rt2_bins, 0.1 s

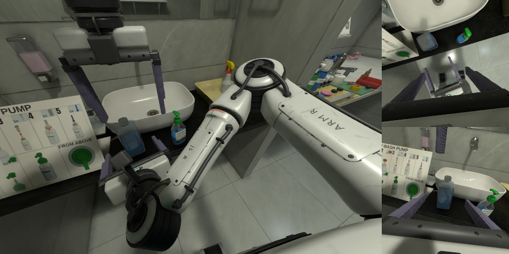R 441 88 138, 90 27 -35, 29 -96 0, 128. L 438 47 274, 0 0 -100, 0 -100 0, 128. Base. Camera 150 -22 458, 72 -19 -67, -26 -97 0

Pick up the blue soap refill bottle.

0 141 132 115 128 128 128 56 128 128 128 128 128 128 0 128 128 128
